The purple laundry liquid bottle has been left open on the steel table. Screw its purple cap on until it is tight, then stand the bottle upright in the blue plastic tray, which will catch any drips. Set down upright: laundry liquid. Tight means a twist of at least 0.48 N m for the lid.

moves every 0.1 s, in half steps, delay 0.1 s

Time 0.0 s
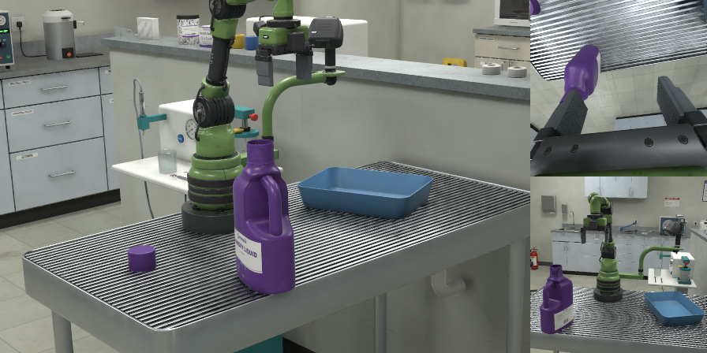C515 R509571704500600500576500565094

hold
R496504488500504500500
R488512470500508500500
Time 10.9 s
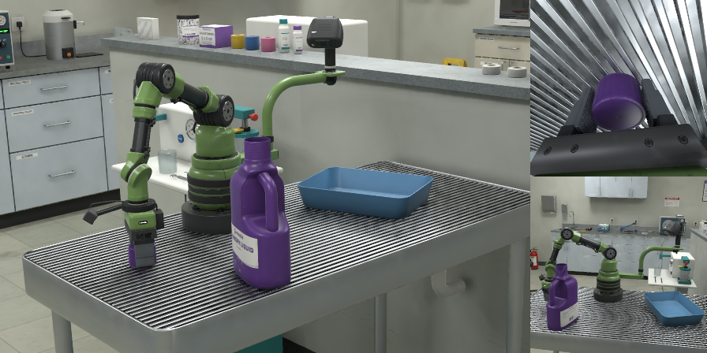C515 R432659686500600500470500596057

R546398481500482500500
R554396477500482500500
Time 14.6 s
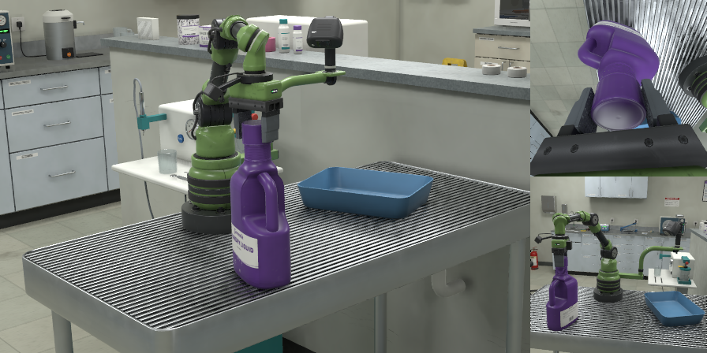C515 R494594669500600500424500565057

R500542500500506500500
R500532500500544500500
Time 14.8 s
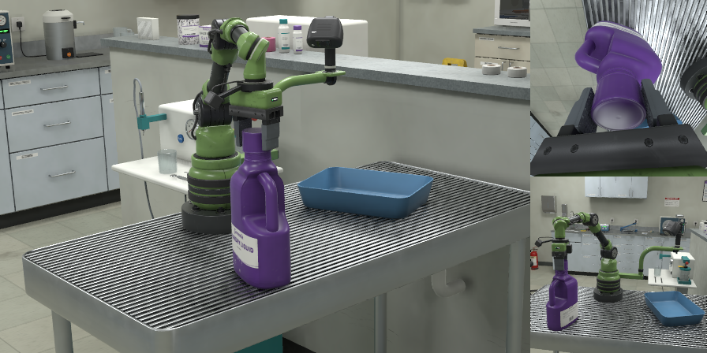C515 R494598669500600500424500566057

R500518500500586500500
R498510500500616500500
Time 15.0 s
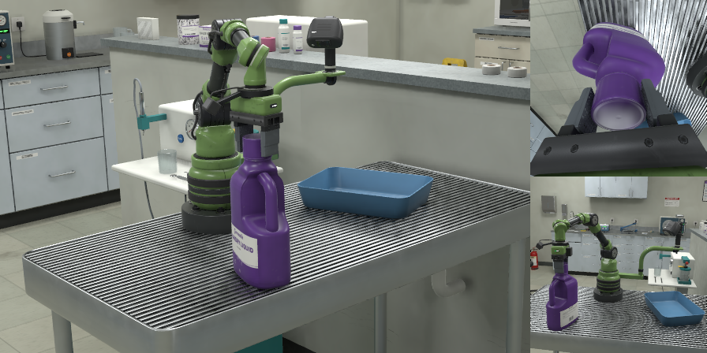C515 R494600669500600500441500581057

R498512500500628500500
R498512500500632500500
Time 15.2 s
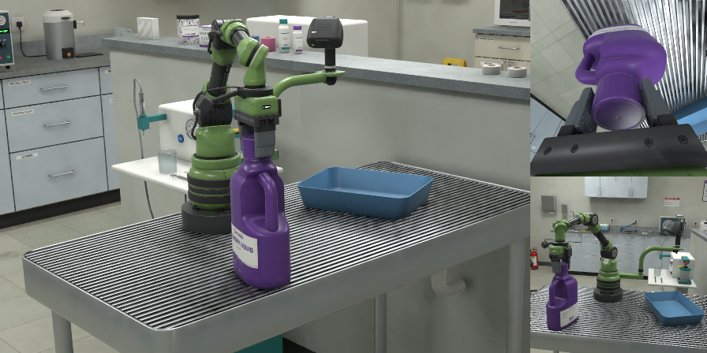C515 R494600669501600500475500597057

R500512500500632500500
R500512500500632500500
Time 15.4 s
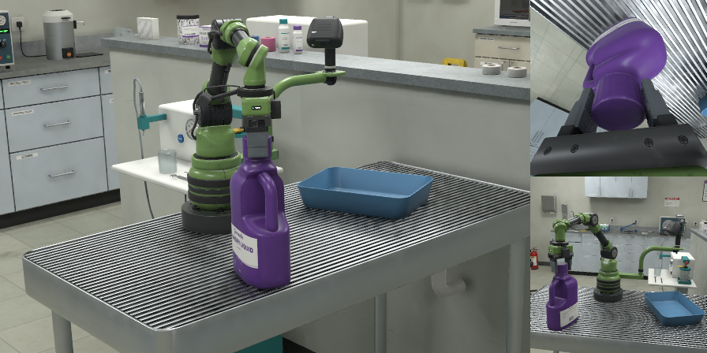C515 R494600669501600500505500600057

R500512500500632500500
R498512500502632500500
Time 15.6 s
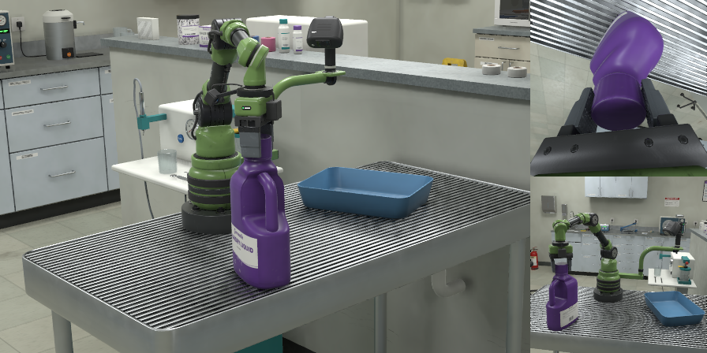C515 R494600669501600500552500585057

R500512500502632500500
R500512500502632500500
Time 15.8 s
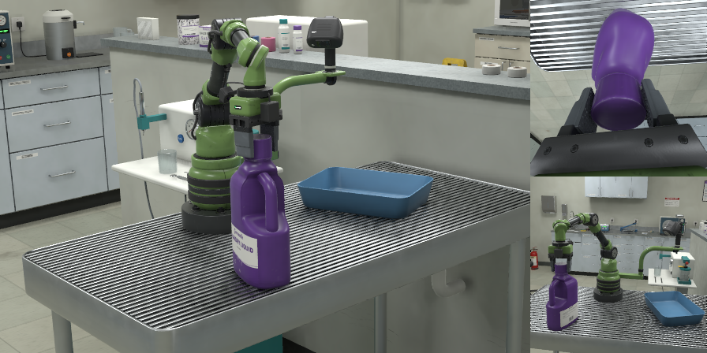C515 R494600669501600500575500566057

R500512502500632500500
R500512502500632500500
